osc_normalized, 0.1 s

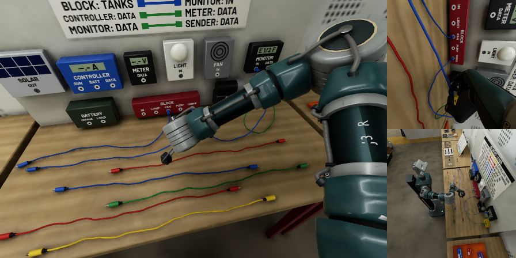R 531 -162 97, 16 -75 -64, 98 22 -2, 2, tips 18 34 106, 20 58 108, 7 43 67, -10 40 60, -21 39 54. Base. Head -12 45. Camera 133 -19 521, 69 -15 -71, -21 -98 0

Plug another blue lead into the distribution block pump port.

[0.026, 0.026, 0.054, 0.006, 0.005, 0.108, 1.00, 0.000, 0.000, 0.000, 0.000, 0.000, 0.000, 0.000, 0.000, -0.009, 0.000, 0.000, 0.000, 0.000, 0.000, 0.000, 0.000, 0.000, 0.000, 0.000, 0.000]
